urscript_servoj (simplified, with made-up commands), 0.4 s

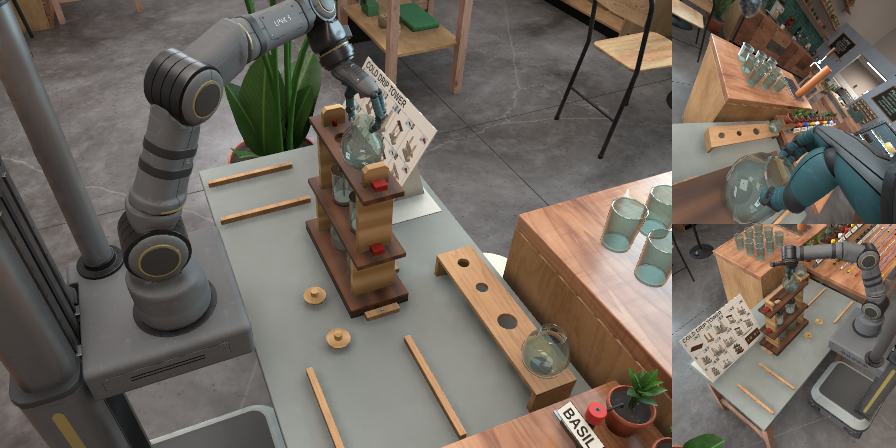R joints -2 17 34 82 -46 90 98, 478 120 433, -1 0 -100, 50 -87 -1, 39, tips 12 12 104, 17 64 105, 3 65 105. Torso joints 576. Base. Camera 116 -734 1011, 24 70 -67, 94 -35 -3
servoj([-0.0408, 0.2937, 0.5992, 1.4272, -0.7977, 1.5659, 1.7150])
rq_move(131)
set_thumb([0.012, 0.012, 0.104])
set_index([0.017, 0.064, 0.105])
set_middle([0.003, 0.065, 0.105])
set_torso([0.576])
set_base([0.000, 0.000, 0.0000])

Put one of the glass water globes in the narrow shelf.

servoj([-0.0411, 0.2957, 0.5973, 1.4378, -0.7984, 1.5565, 1.7231])
rq_move(170)
